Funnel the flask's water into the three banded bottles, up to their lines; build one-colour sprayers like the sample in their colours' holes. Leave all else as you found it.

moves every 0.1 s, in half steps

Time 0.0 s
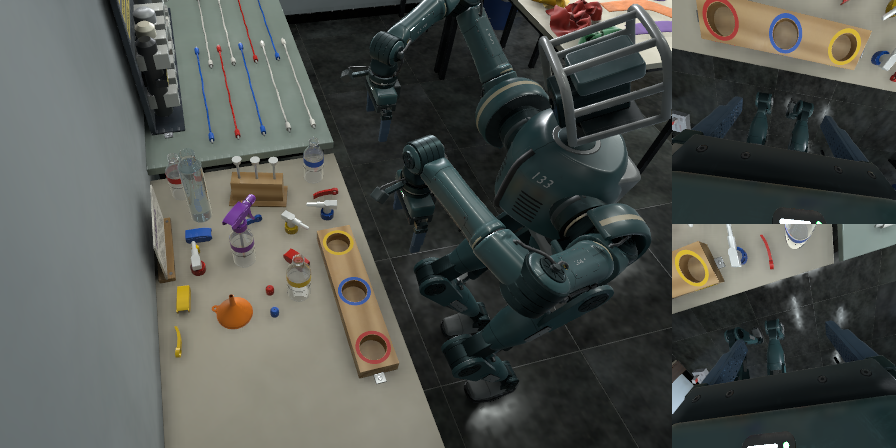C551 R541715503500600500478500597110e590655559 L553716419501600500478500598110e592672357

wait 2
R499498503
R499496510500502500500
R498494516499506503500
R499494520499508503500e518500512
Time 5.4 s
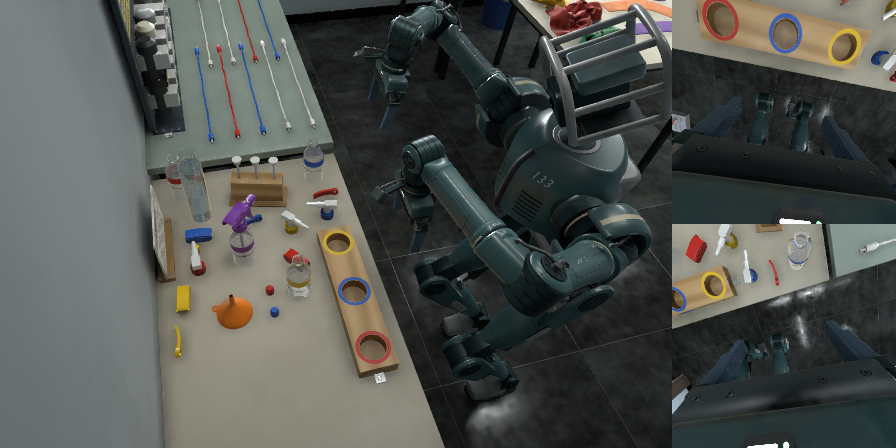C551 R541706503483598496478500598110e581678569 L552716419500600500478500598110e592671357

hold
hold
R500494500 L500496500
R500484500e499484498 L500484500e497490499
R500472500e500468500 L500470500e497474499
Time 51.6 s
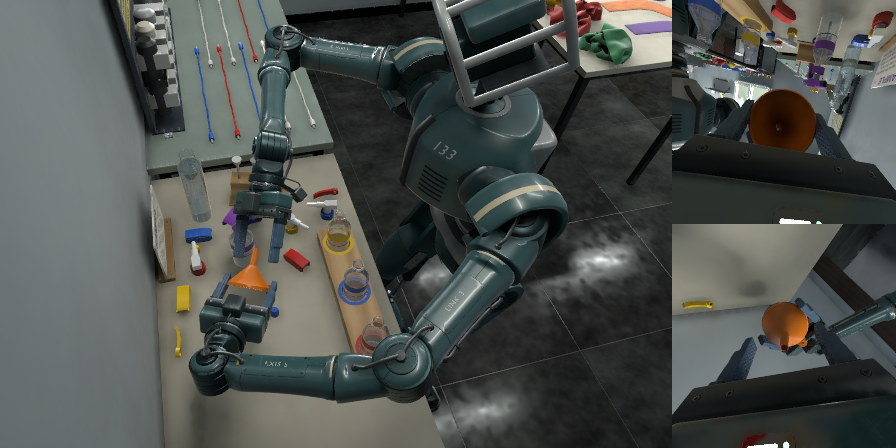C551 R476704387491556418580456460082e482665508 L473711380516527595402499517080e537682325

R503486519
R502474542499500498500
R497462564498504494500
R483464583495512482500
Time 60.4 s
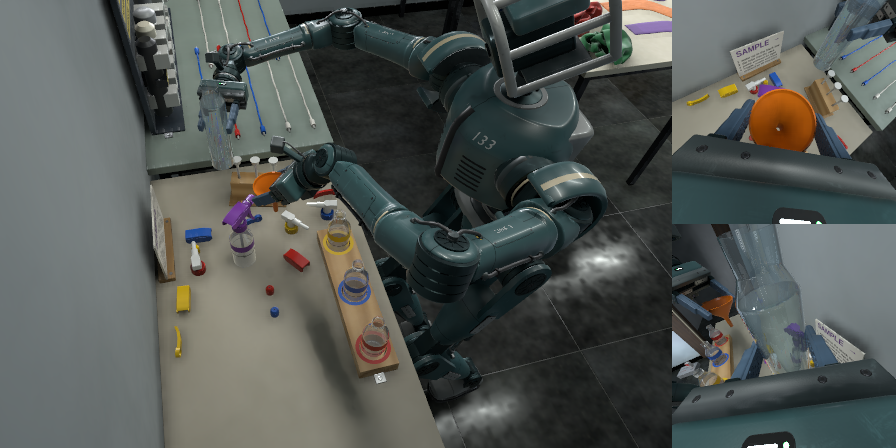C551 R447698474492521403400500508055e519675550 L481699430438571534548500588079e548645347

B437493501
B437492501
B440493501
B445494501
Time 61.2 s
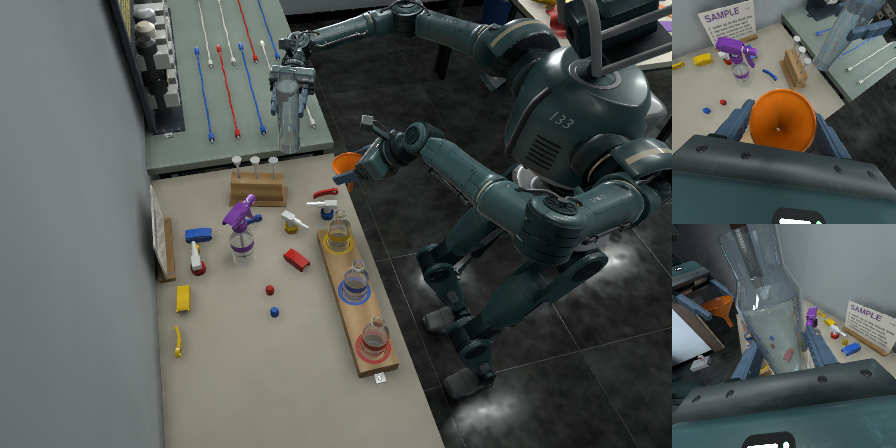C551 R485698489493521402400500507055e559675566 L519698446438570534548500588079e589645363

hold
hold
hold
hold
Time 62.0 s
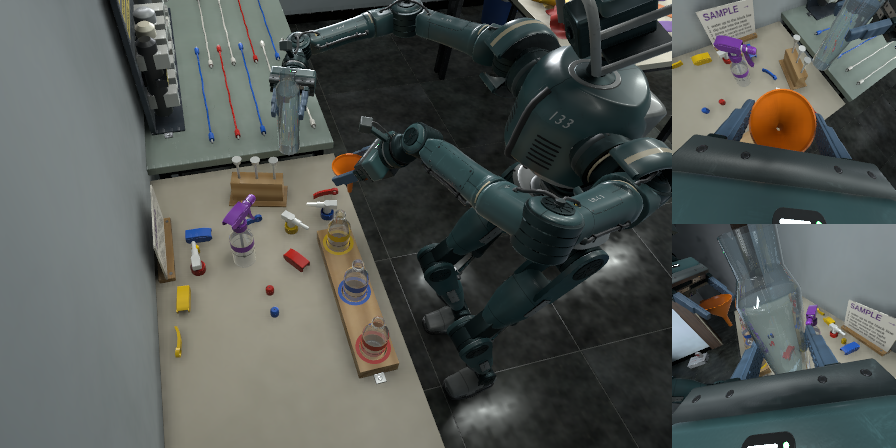C551 R485698488493523403400498507055e559675566 L518699446438571534548500588079e589645364

R515514437532496527500 L489552502500502500500
R519524420541494535500 L487568502
R519534413539492544500 L489558502500502500500
R519542413532490551500 L493538500500502500500
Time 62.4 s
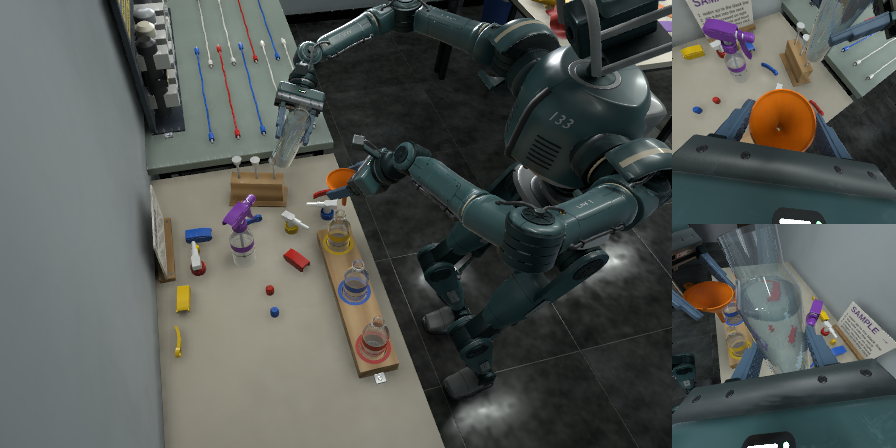C551 R489705470486547413405467498055e557670564 L515712446438571535549500587079e586653365

R520548419524490554500 L498518501
R520546426517490551500
R517536446512492540500
R511524466506494527500
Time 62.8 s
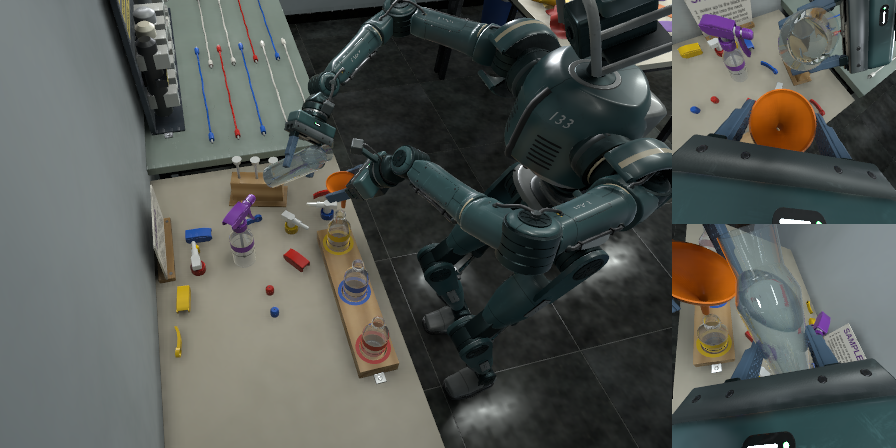C551 R493714456475550417422439487055e554670559 L515714446439571535550500587079e586654365

R504510485502498513500
hold
hold
R499496503501500502500
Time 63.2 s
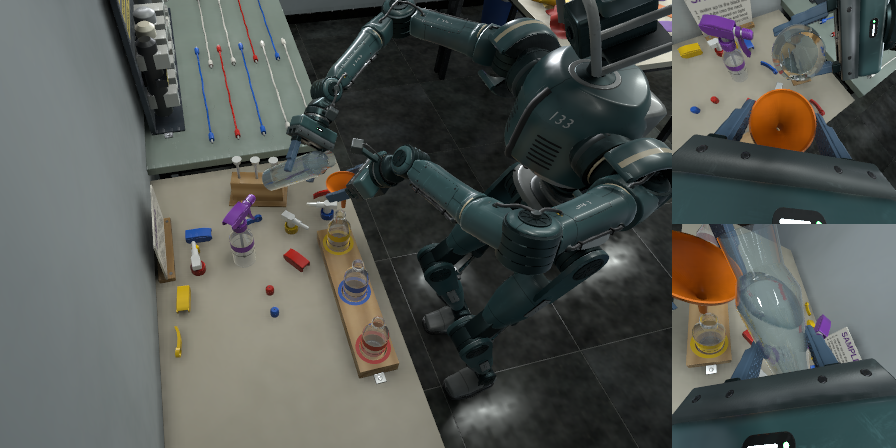C551 R493715454474549417424437486055e553670558 L515714446439571535550500587079e586654365

hold
R501498502
hold
L500500500
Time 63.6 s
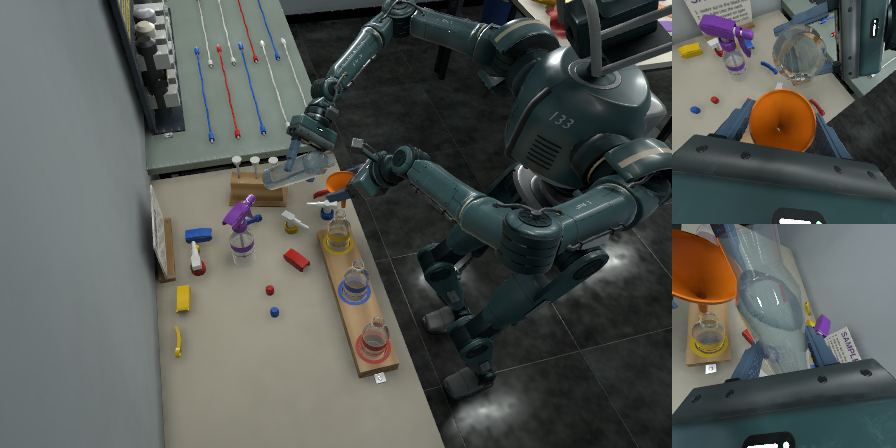C551 R493715455474550417424436486055e553670558 L515714446439571535550500587079e586654365

hold
hold
R498498501
R497498499
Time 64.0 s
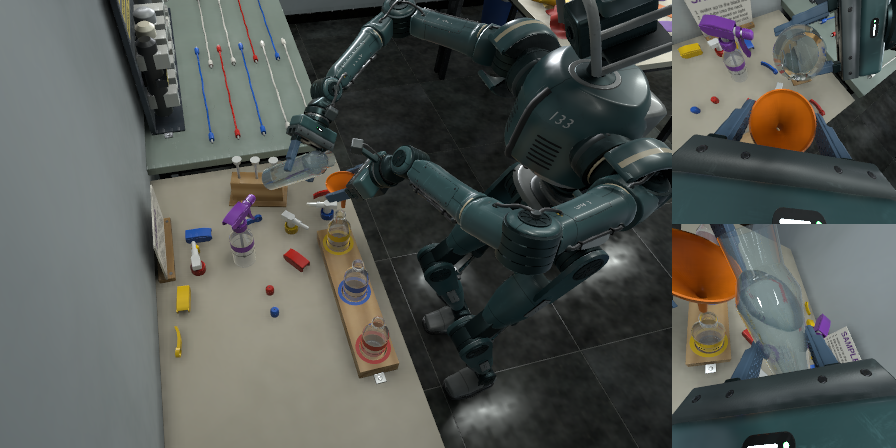C551 R493715455474550417424436486055e553670558 L515714446439571535550500587079e586654365

hold
hold
hold
hold
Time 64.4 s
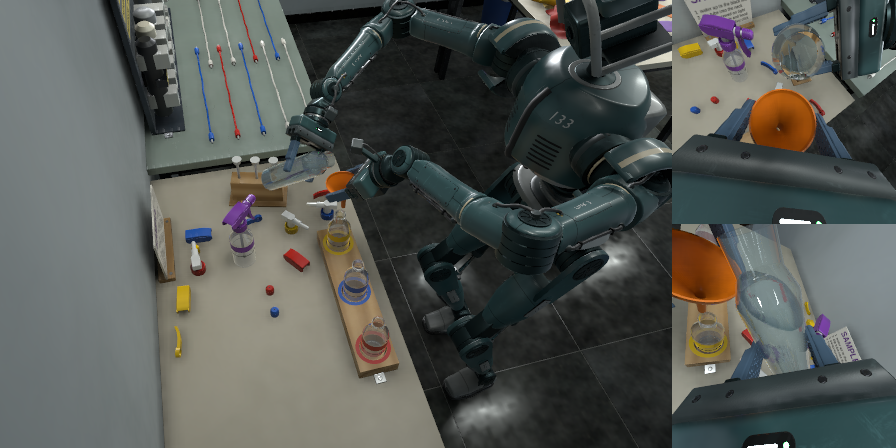C551 R493715455474550417424436486055e553670558 L515714446439571535550500587079e586654365

hold
hold
hold
hold
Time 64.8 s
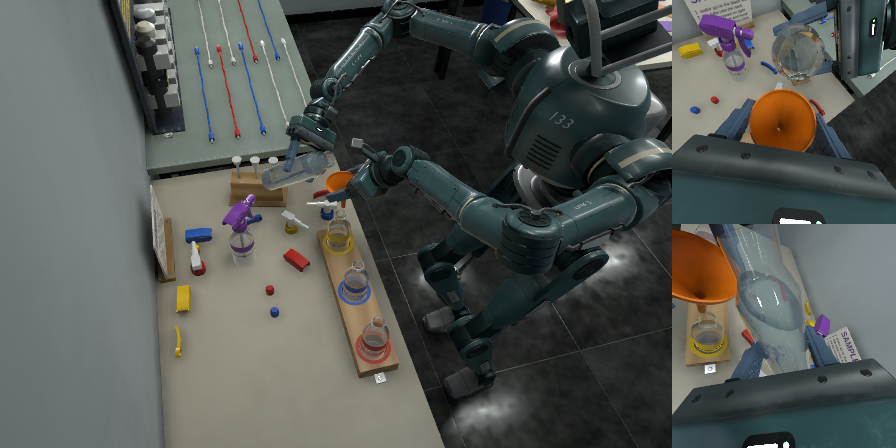C551 R493715455474550417424436486055e553670558 L515714446439571535550500587079e586654365

hold
hold
hold
hold
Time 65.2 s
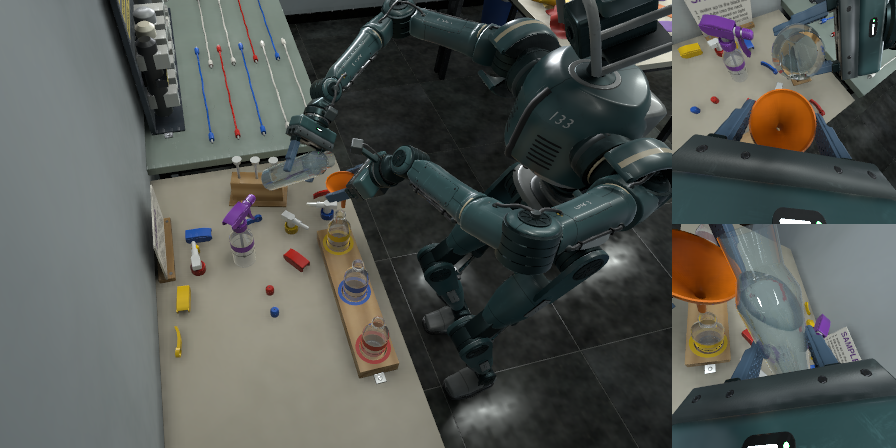C551 R493715455474550417424436486055e553670558 L515714446439571535550500587079e586654365

R504502495502500503500 L499508498501500502500
R508510490503500505500 L497518495503500505500
R506518491503500505500 L497530495503500505500
R502526499504500507500 L498540497502500503500
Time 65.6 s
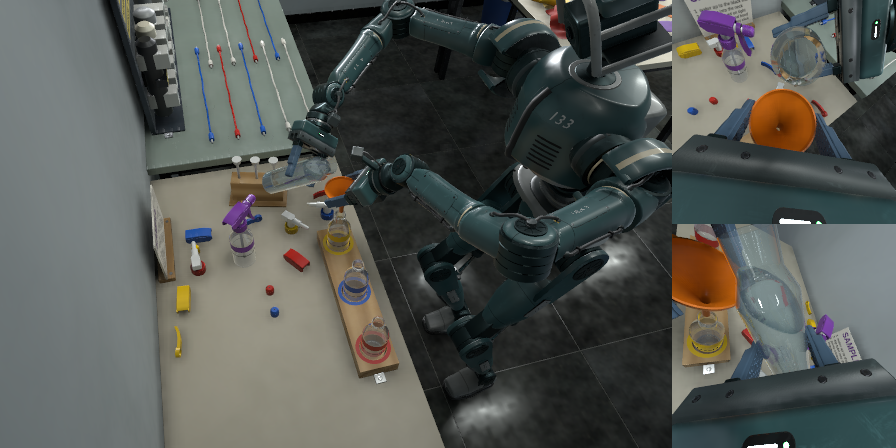C551 R494718453472550418426435485055e552670557 L515717445437569536550500587079e586658364

R498530504504500507500 L499546498
R497530502504500507500 L500544500
R497528502504500507500 L500534500
R499528503504500507500 L503522501
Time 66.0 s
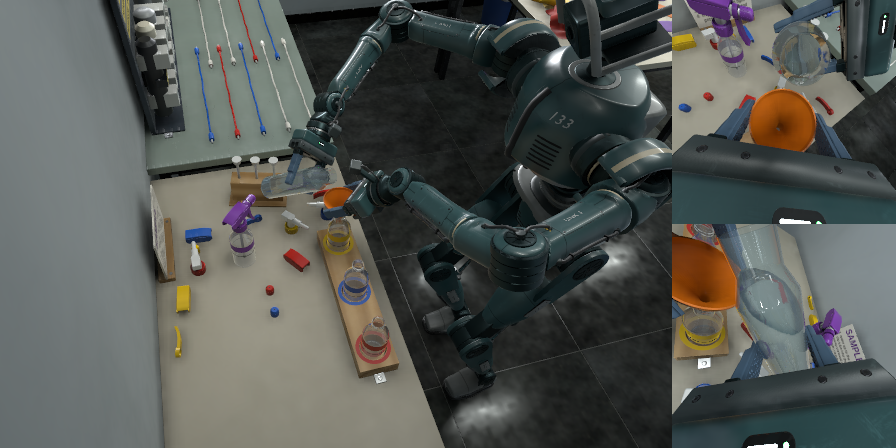C551 R493725453470552420429432483055e552672556 L514727445436568536549500587079e585665364

R498522504502500506500 L503510501
R499516503501500504500
R498510501502500503500
hold
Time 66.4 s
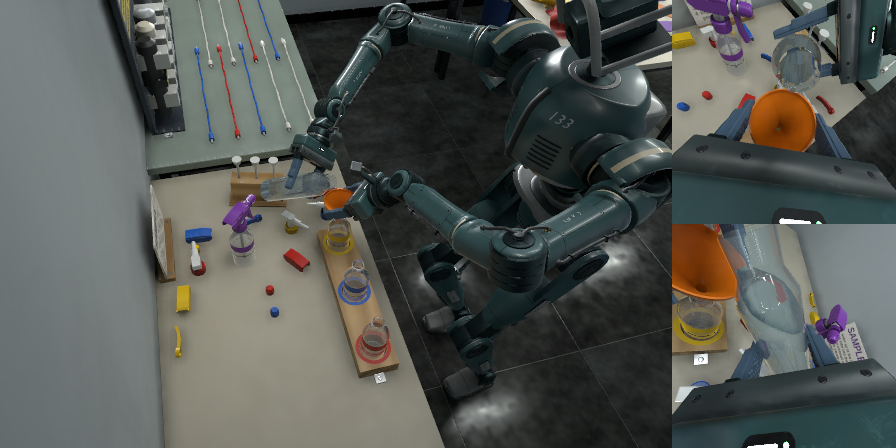C551 R493729454469552421431430482055e551674555 L515728445436568536549500587079e585666364

R500500500501500502500
hold
hold
hold
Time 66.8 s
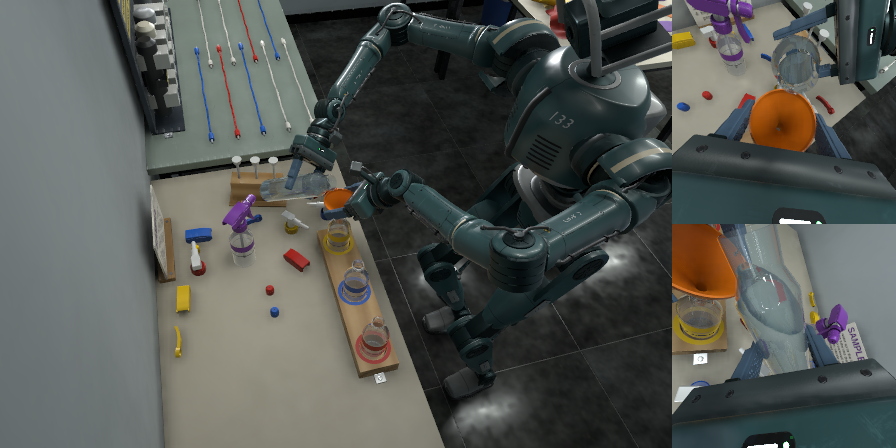C551 R493729454468552421431430481055e551674555 L515728445436568536549500587079e585666365

hold
hold
hold
hold
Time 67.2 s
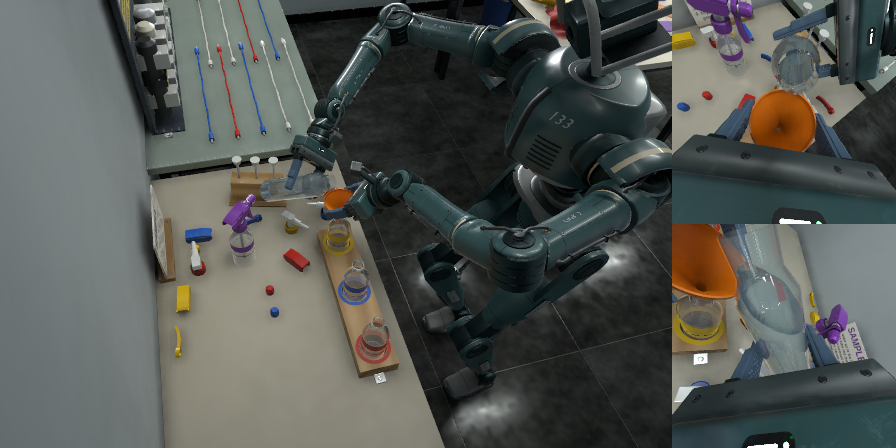C551 R493729454468552421431430481055e551674555 L515728445436568536549500587079e585666365

R499496503501500504500
R498496504504500509500
R495494503507500514500
R494492502510500515500
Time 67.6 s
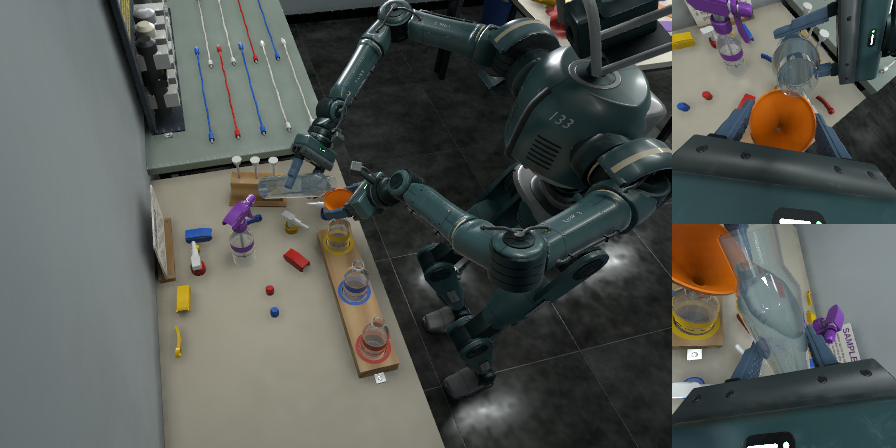C551 R492729454465552422435427480055e551671554 L515728445436568536549500587079e585666365

R492490503511500517500
R495488503509500518500
R495486503509500518500
R495486503509500518500
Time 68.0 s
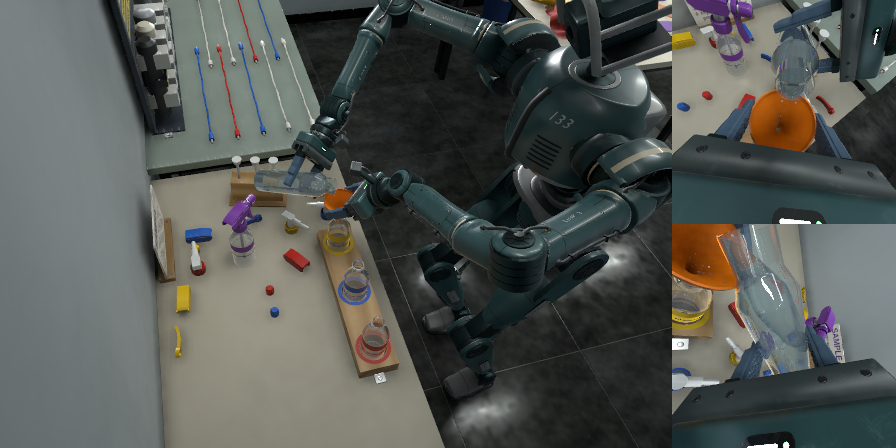C551 R491727455458553426446420473055e549658549 L514728445436568536549500587079e585666365

R494484502509500518500e494436456
R493484504509500518500e499452467
R495486503510500515500e501470480
R498490501508500512500e502486492
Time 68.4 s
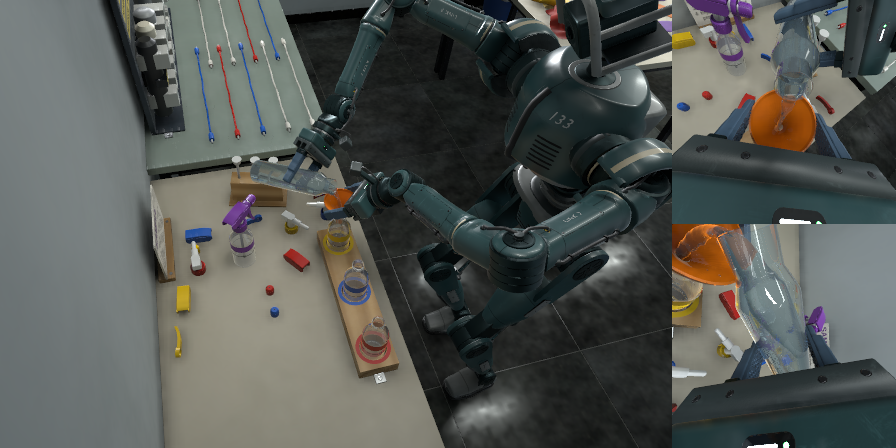C551 R490725455453553430454417469055e548647541 L515728445436568536549500587079e585666365

R500492500506500508500e501494497
R501492502504500507500
R500492500503498508500
R500494500502498506500
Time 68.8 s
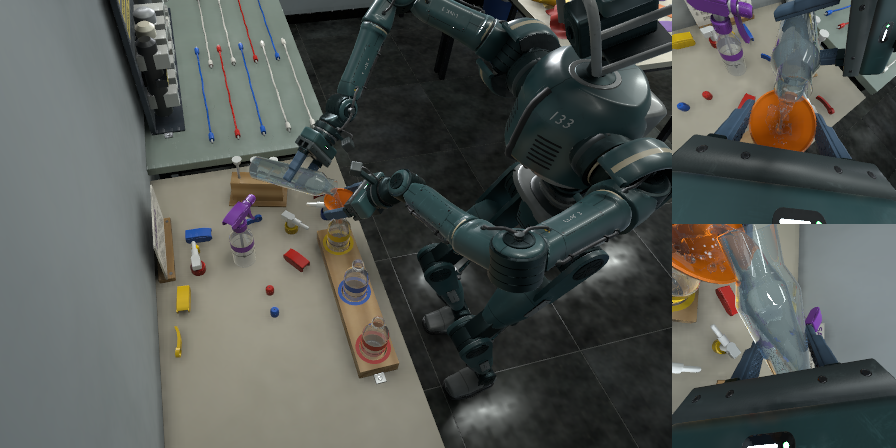C551 R490724455450552431459416466055e548645541 L515728445436568536549500587079e585666365

R498494501502500503500
R501494502503500505500
hold
R500496500501500504500
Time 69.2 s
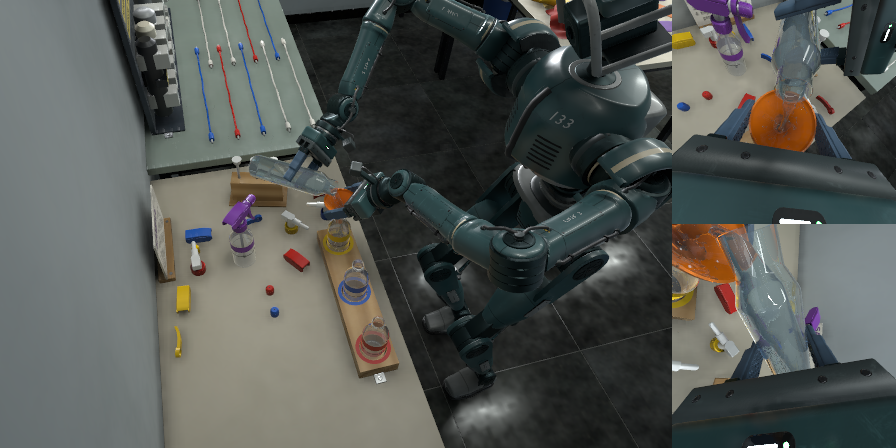C551 R490723455449552432461415464055e549645541 L515728445436568536549500587079e585666365

R498494501501502504500
R500494500503500505500
hold
R501496502502500503500e501504504
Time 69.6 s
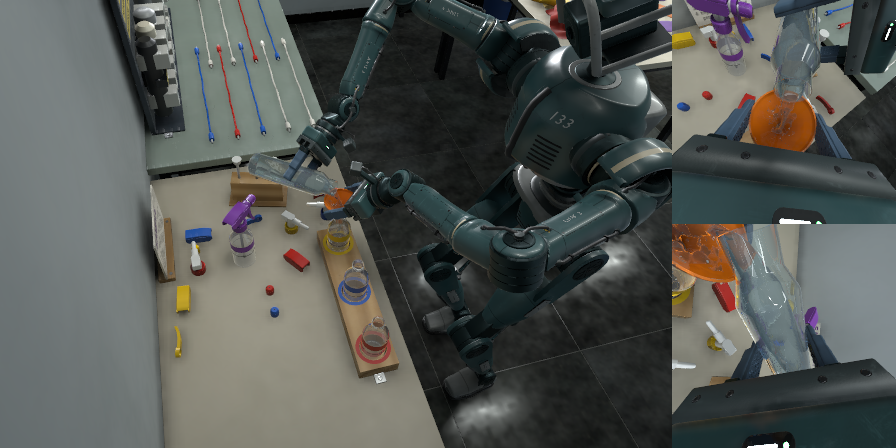C551 R490723455448552433463415463055e549644540 L515728445436568536549500587079e585666365

R501498502e501504504
Re499504503
hold
hold
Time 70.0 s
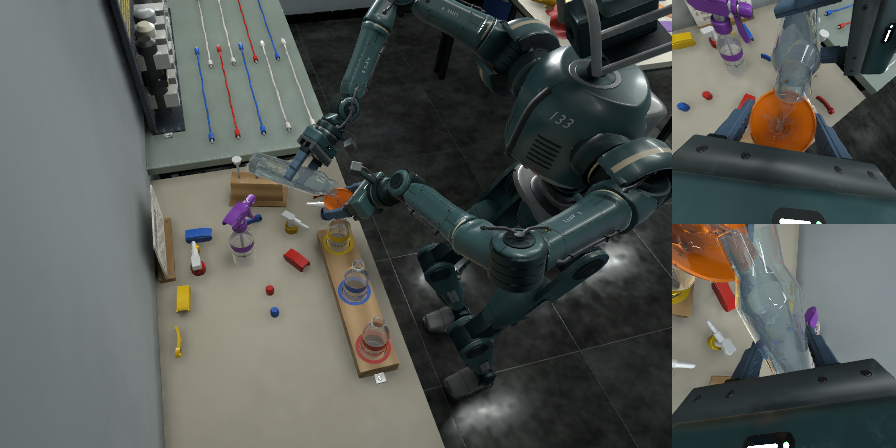C551 R490723456447552433463415463055e549645541 L515728445436568536549500587079e585666365

hold
hold
hold
R500500500499500498500
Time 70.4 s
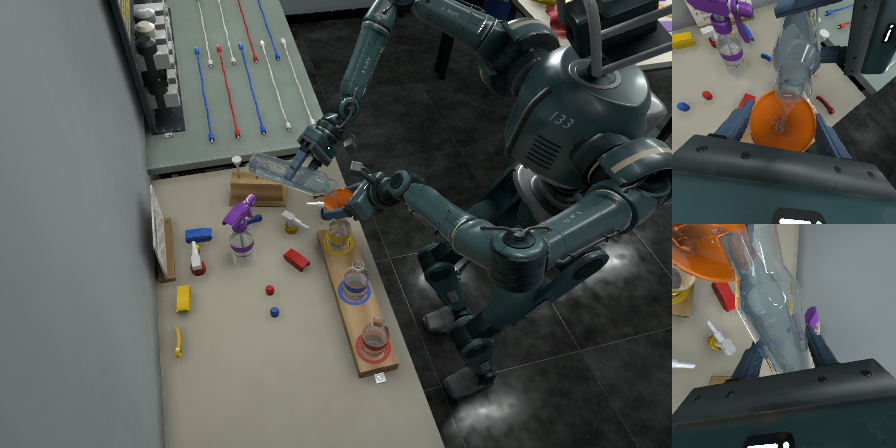C551 R490723456447552433463415463055e549645541 L515728445436568536549500587079e585666365

R500500500498500497500
R501500502
hold
R502498499500500500500
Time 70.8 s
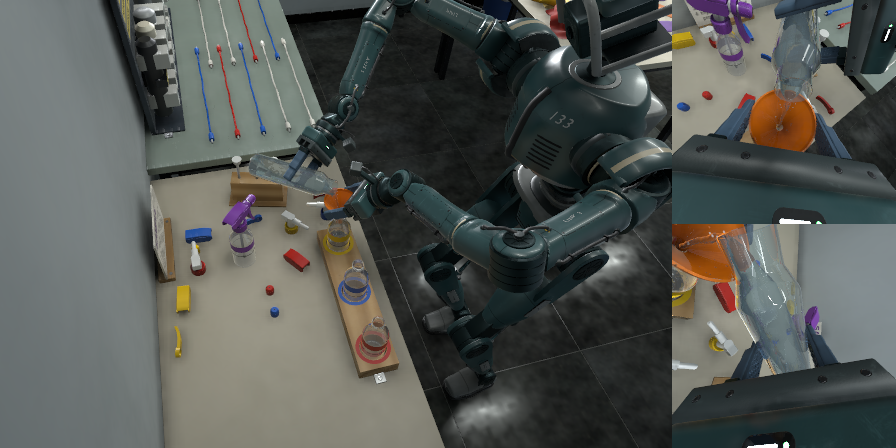C551 R490723456448552432461415464055e549646542 L515728445436568536549500587079e585666364

R500498500
hold
hold
hold
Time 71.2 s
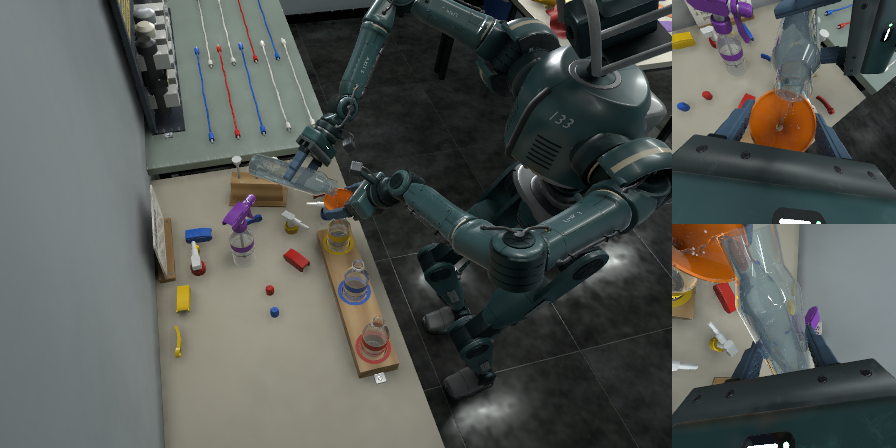C551 R490723456448552432461415464055e549646542 L515728445436568536549500587079e585666365

hold
R500496500499500503500
R500496500501500504500
hold
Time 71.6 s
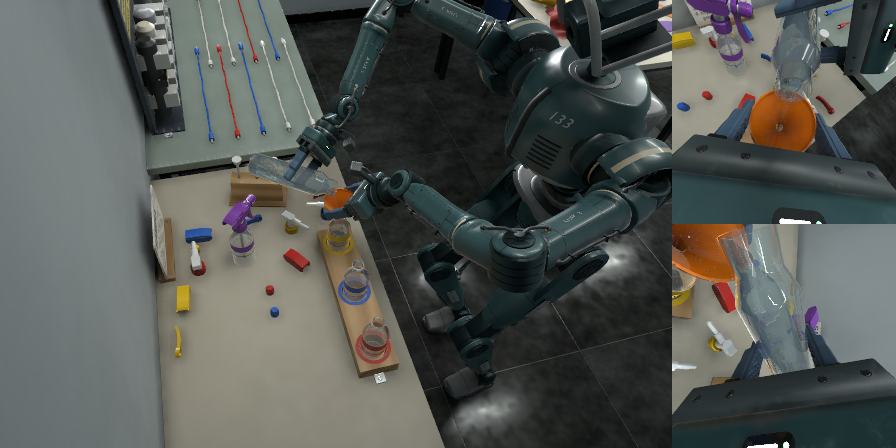C551 R490723456448552432462415464055e549646542 L515728445436568536549500587079e585666365

hold
R500496500501500502500
hold
hold
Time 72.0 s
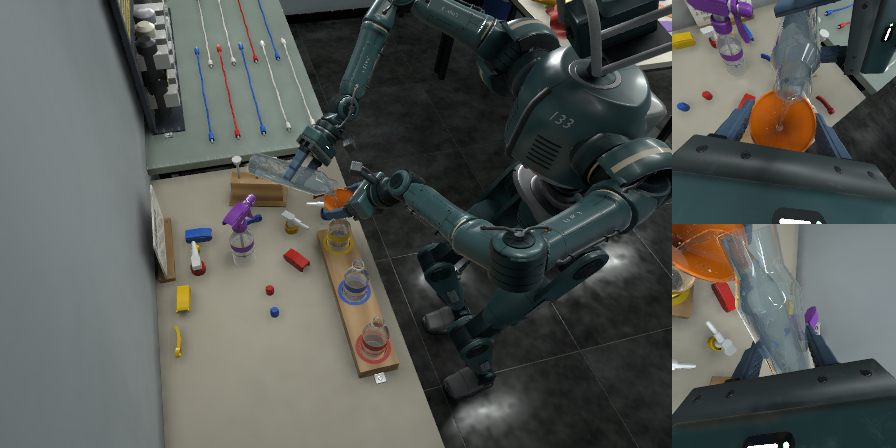C551 R490723455447552433463415464055e549646542 L515728445436568536549500587079e585666365

hold
hold
hold
hold
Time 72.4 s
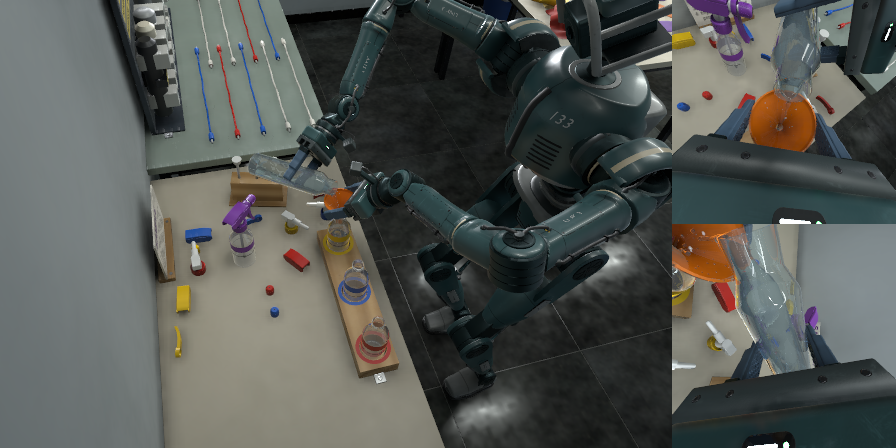C551 R490723455447552433463415464055e549646542 L515728445436568536549500587079e585666365

hold
Re500508507
R503500501499500498500
R503508501494500492500
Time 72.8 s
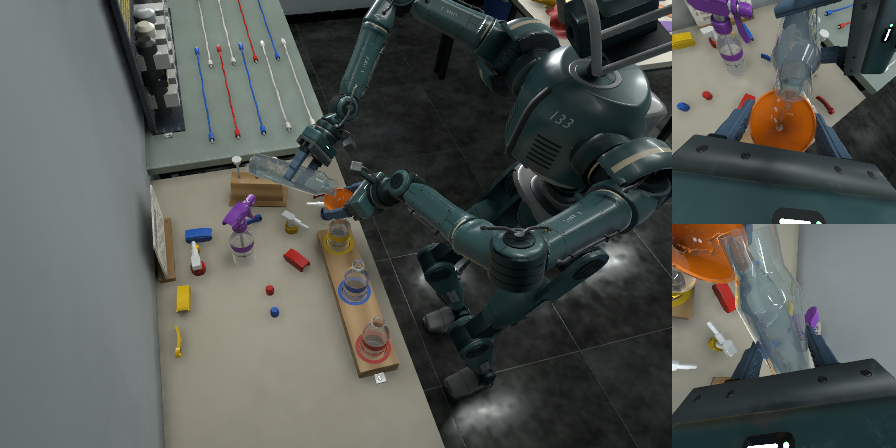C551 R490723455448552432462415464055e549647543 L515728445436568536549500587079e585666365

R504514499489500483500
R503516501488500479500
R504514499488500479500
R503508498490500485500
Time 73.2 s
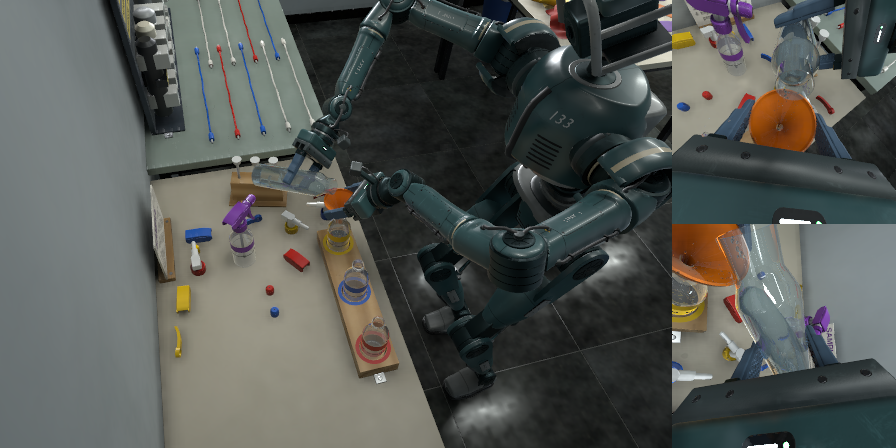C551 R491727455457553427448419472055e549655548 L515728445436568536549500587079e585666364

R504504499493500490500
R501500502
hold
hold
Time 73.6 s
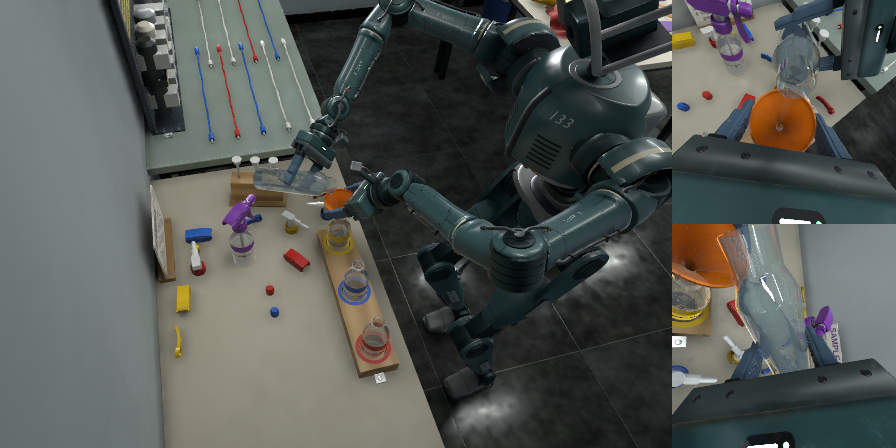C551 R491727455458553426445421473055e549658549 L515728445436568536549500587079e585666364

hold
hold
hold
hold
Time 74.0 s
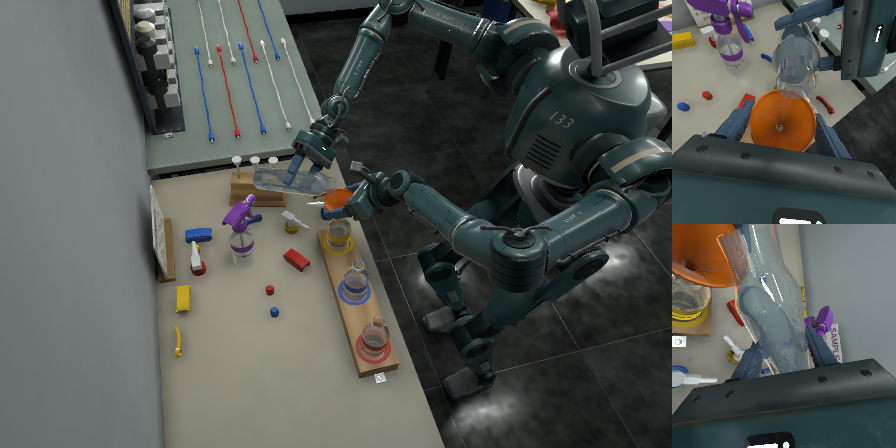C551 R491727455458553426446421473055e549658549 L515728445436568536549500587079e585666365

hold
hold
hold
hold
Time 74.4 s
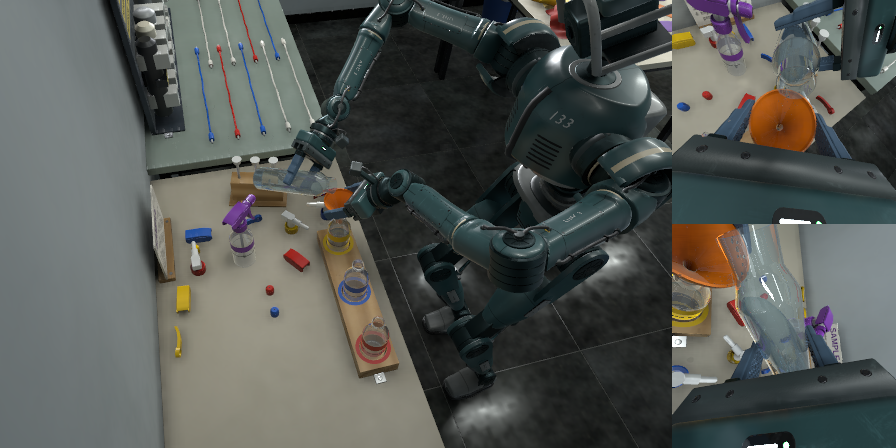C551 R491727455458553426446421473055e549658549 L515728445436568536549500587079e585666365

hold
hold
hold
hold
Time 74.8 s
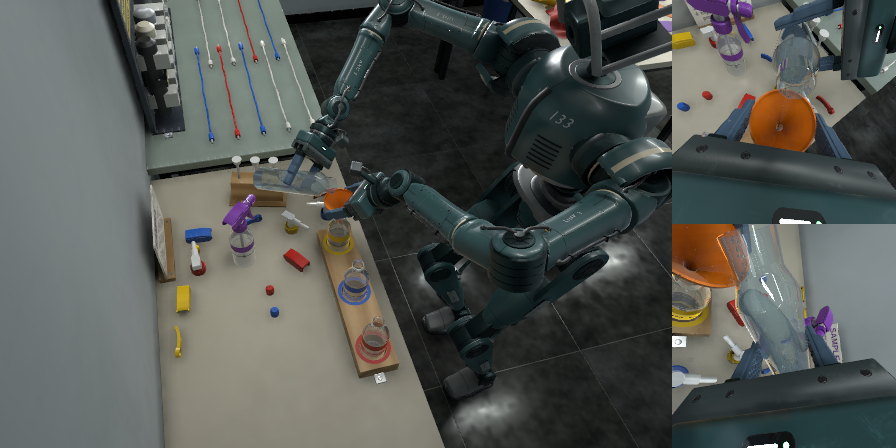C551 R491727455458553426446421473055e549658549 L515728445436568536549500587079e585666365

hold
hold
hold
hold
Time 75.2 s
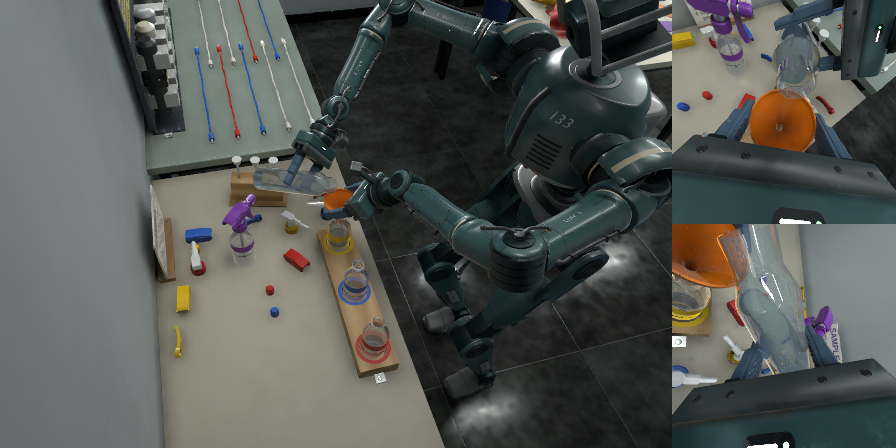C551 R491727455458553426446421473055e549658549 L515728445436568536549500587079e585666364

hold
R500492500 L500492500
R502484499500500500500 L500482500
R502470499499500498500 L500466500
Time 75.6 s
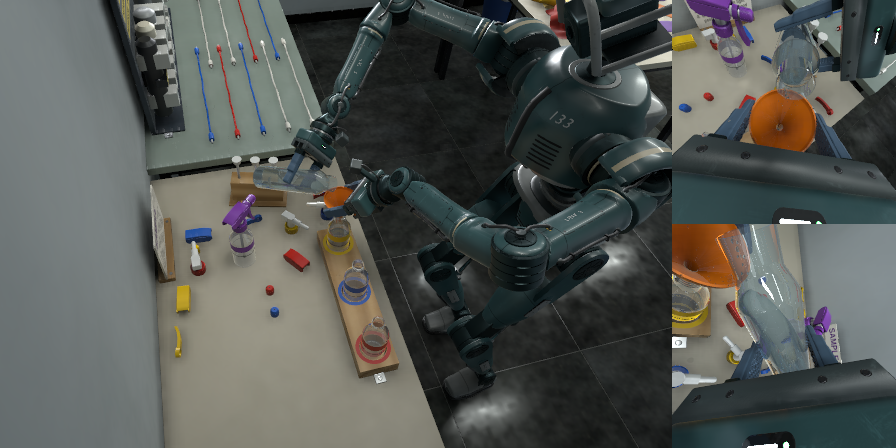C551 R491725455459554426445421473055e549656549 L514725445436568536549500587079e585665364

R502458499 L502454499
R501446497499500498500 L501448494
R504438492 L505450482500496500500e514460488
R508436473497496499500 L515466444500488500500e532472462
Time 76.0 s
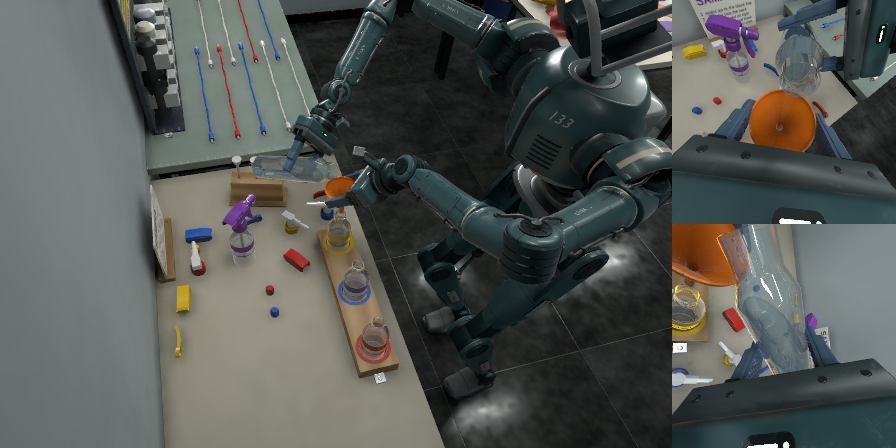C551 R492714454460554426444422474055e551648549 L515715443436568535548500588079e587657363

R514440450497492499500 L528484402500480500500e555490432
R518442430500490500500 L535496376500476500500e573500418
R523444420501488502500 L535500373500474500500e577502424
R524446417499488503500 L531500388500476500500e573500437
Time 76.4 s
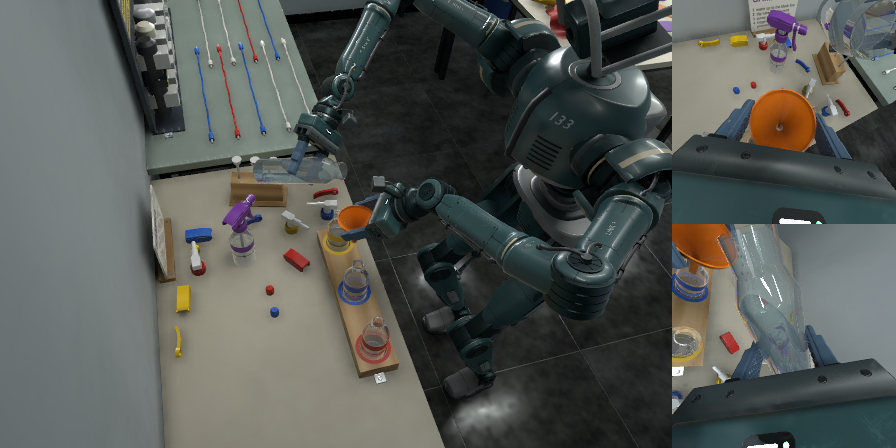C551 R496702438466553422445422470055e550639540 L523714417430568523531500595079e601656348

R523452420499486503500 L525500411500482500500
R517470424499488503500 L514500450500490500500
R512496427501488502500
R503530436501488502500
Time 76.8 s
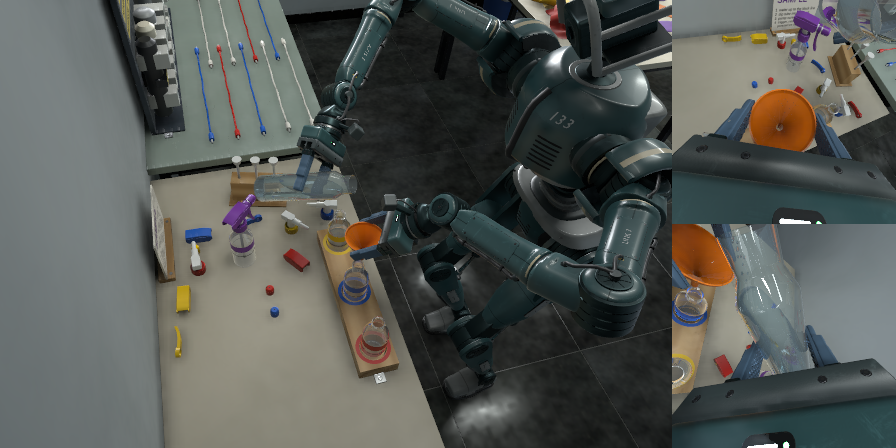C551 R499698422474553420449422465055e548637528 L526714408429568519525500597079e609656341

R497554445501488502500
R494562456500490500500
R494556466498492501500
R494542477499494503500
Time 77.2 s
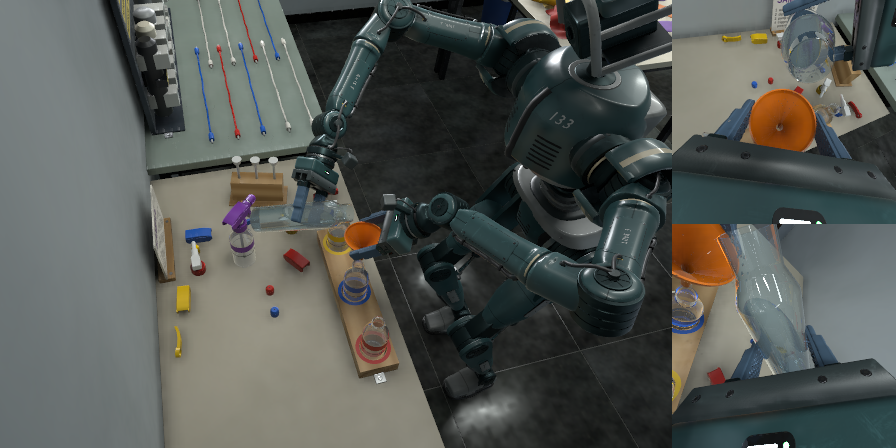C551 R499711413480553418451422461055e543650520 L525714408429568519525500597079e609656341

R497526488501496502500
R498508494
hold
hold
